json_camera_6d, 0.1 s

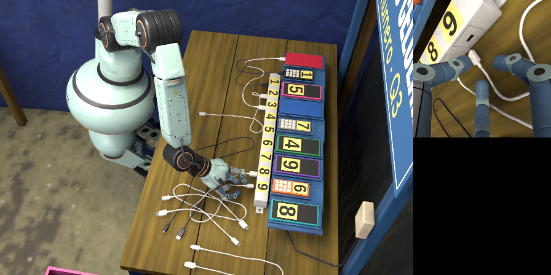R 101 149 1411, 71 39 59, -70 49 53, 30, tips 0 -23 147, 20 12 147, -20 12 147. Base. Camera 1232, -1 -62 -78
{"arm": {"position": [0.101, 0.149, 1.411], "rotation": [0.083, 0.784, -0.616, -0.697, 0.487, 0.526], "gripper": 0.030, "thumb": [0.000, -0.023, 0.147], "index": [0.020, 0.012, 0.147], "middle": [-0.020, 0.012, 0.147]}, "base": [0.000, 0.000, 0.000]}

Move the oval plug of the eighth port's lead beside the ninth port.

{"arm": {"position": [0.112, 0.146, 1.415], "rotation": [0.065, 0.785, -0.616, -0.698, 0.477, 0.534], "gripper": 0.021, "thumb": [0.000, -0.019, 0.146], "index": [0.016, 0.009, 0.146], "middle": [-0.016, 0.009, 0.146]}, "base": [0.000, 0.000, 0.000]}
